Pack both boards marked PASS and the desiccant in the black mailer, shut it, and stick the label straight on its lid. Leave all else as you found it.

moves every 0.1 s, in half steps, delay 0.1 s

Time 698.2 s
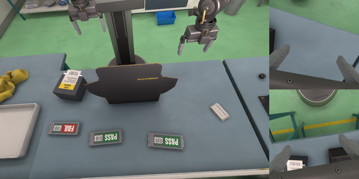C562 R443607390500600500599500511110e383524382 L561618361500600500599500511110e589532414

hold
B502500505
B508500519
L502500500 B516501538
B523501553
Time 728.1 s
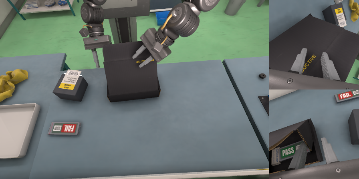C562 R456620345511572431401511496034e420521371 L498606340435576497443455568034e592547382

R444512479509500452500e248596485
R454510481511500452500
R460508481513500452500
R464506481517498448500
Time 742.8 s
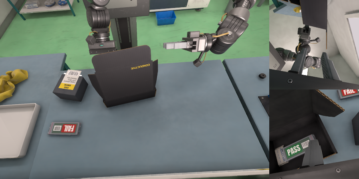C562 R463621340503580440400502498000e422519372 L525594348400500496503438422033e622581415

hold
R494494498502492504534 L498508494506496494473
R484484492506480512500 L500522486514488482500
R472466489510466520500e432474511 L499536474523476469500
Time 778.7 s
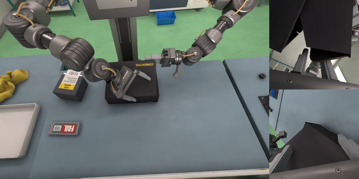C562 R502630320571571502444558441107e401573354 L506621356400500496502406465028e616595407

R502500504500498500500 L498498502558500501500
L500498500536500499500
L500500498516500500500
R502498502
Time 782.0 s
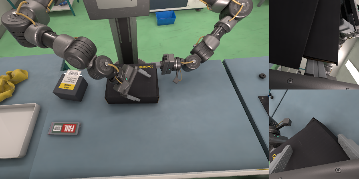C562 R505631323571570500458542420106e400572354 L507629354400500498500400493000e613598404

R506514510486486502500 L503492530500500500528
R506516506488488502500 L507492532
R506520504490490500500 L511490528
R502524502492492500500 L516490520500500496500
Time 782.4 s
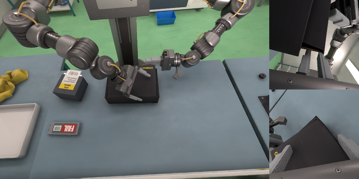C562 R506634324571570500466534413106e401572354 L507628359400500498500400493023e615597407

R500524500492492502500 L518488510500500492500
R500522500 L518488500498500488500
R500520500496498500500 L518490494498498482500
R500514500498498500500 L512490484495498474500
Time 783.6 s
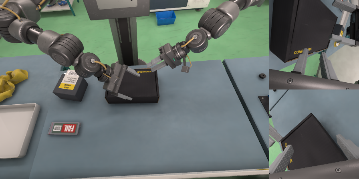C562 R491627322572570497465532412094e390568355 L511624344423563491437422499028e612570396

R368480501512526490460 L509492450495498444500
R372478515516532488460e367508561 L513490456495498444500e411408444
R373474527520538484464e362512575 L513488460497498446500
R379470541524544477500e364520591 L513488466497500448500
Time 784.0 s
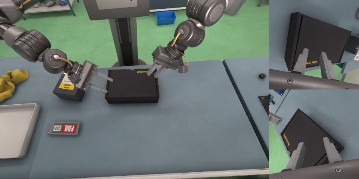C562 R464622323576564488451544424036e362569365 L514622333452587487412452500028e596552384

R385468552525548473500e370522607 L511490472497500450500
R391464564529550467500 L511490476499500452500
R397464570533552463500 L512490482499500458500
R398470576537552457500 L510494486499500466500
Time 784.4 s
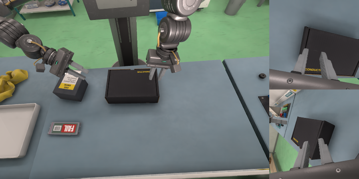C562 R442616332580554474441563450022e335573386 L516620328481597486402481501028e576538376

R402476582537552453500 L506496490499500476500
R402490584537550447500 L504498494500500486500
R406506580537546445500
R408536572535540445500
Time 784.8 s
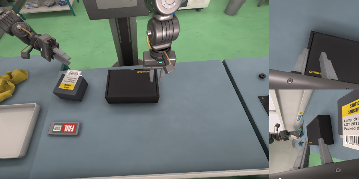C562 R418612351581533452460592496022e316578420 L517619325500599486400500501028e563533373

R413562558531534447500
R427586536525526453500
R444596517517520464500
R474578499510512478500
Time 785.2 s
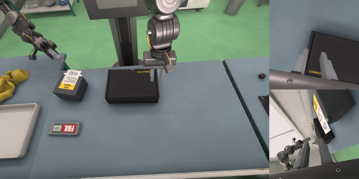C562 R402625361578517440496598522022e312577442 L517619326500599486400500501028e563533373

R498552488506506488500
R508522490
R506508496
hold
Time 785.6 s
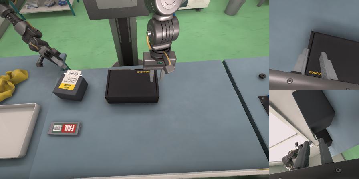C562 R401635360577513437505597525022e313583436 L517619325500599486400500501028e563533373

hold
hold
R514500488
R528502477
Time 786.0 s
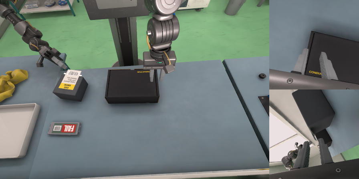C562 R401635360576513437505597525022e313583436 L517619325500599486400500501028e563533373

R535504471
R535506469
R528506477e509514462
R518502488500500500478
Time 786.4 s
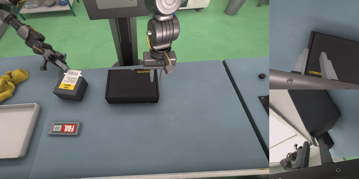C562 R408636354577513437505597525022e315587429 L517619325500599486400500501028e563533373

R508498494
hold
hold
R500512502
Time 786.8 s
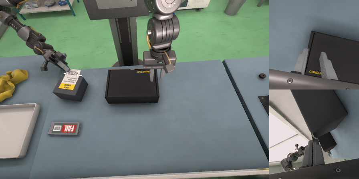C562 R409634352577511437505597524000e315588425 L517619326500599485400500501028e563533373

R500496502 L500502498
R502474504
R516448508
R536436511502498500500
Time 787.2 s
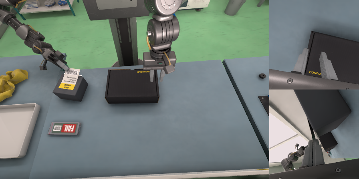C562 R410631353577512437505597525000e315587427 L517619325500599486400500501028e563533373

R570442501502494500500
R600456486500492500500
R617472474500492500500
R625482469500492500500e559532371
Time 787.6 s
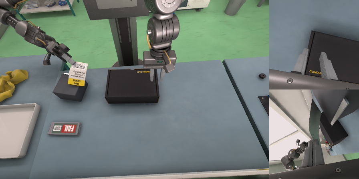C562 R426620352579513440504597526000e317587421 L517619326500599486400500501028e563533373

R629484469500490500500
R627484471500490502500
R625484471500492500500
R625486471500492500500e600512390
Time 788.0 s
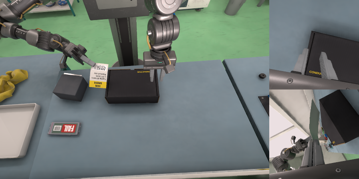C562 R453617346583513446502597526000e331593394 L517619326500599486400500501028e563533373

R621490471500492500500e600504402
R615492474500492500500e600502416
R588500480500494500500
R556506487
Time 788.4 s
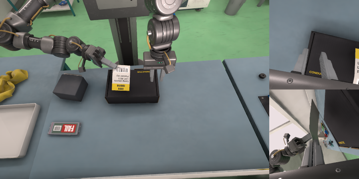C562 R478615340586513450500597526000e352595374 L517619325500599486400500501028e563533373

R524508493
R506504500
hold
R500500500
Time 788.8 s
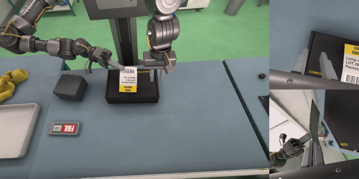C562 R483616339586513451500597526000e359596369 L517619325500599486400500501028e563533373

hold
R500510500506498500500 L484506498
R498528502514498500500 L456514497
R498538506526500499500 L422522492
